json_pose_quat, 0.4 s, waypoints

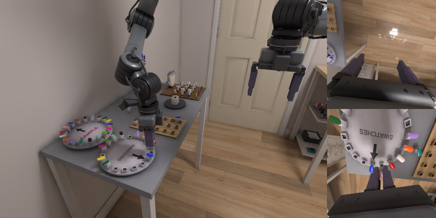R 328 -240 77, 0 0 -100, -95 -31 0, 13. L 202 100 265, 0 0 -100, 0 100 0, 94. Base. Camera 772 13 477, -81 -36 -47, -40 92 -2
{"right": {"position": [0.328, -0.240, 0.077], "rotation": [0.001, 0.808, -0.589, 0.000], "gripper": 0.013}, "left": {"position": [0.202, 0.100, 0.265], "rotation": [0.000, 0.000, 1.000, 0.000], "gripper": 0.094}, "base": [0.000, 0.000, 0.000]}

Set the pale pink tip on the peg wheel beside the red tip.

{"right": {"position": [0.328, -0.239, 0.059], "rotation": [0.001, 0.807, -0.590, 0.001], "gripper": 0.000}, "left": {"position": [0.202, 0.100, 0.264]}}
